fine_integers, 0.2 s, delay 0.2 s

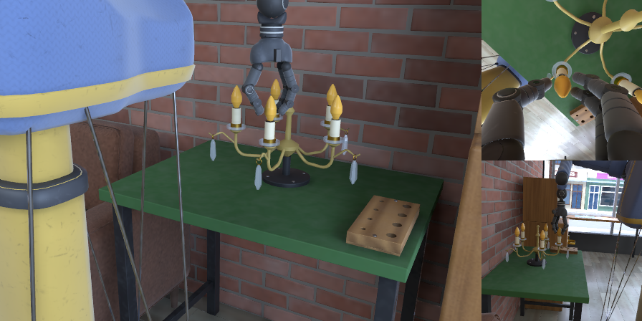R 553 -121 256, 0 -2 -100, 79 -62 1, 36, tips 0 -30 176, 15 28 178, -15 28 178. Base. Camera -544 -728 520, 80 51 -32, 54 -84 2
55322,-12096,25641,28112,13632,-93,3557,0,-2989,17648,1517,2813,17846,-1517,2825,17824,0,0,0

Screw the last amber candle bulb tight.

55338,-12078,25566,27929,14039,-127,3253,0,-2789,17648,1517,2513,17846,-1517,2525,17824,4,-4,3
